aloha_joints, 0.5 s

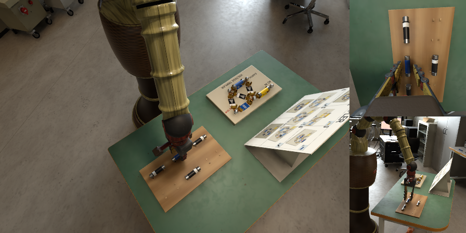R joints 22 44 33 71 0 32 -112, 623 -243 900, -1 0 -100, 100 -1 -1, 34. Torso joints 409. Base. Camera 811 -371 1629, -40 26 -88, 60 80 -4
[0.390, 0.767, 0.580, 1.239, -0.002, 0.557, -1.951, 0.25, 0.409, 0.000, 0.000, 0.000]

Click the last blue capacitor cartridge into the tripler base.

[0.391, 0.801, 0.582, 1.217, -0.001, 0.543, -1.944, 0.00, 0.409, 0.000, 0.000, 0.000]
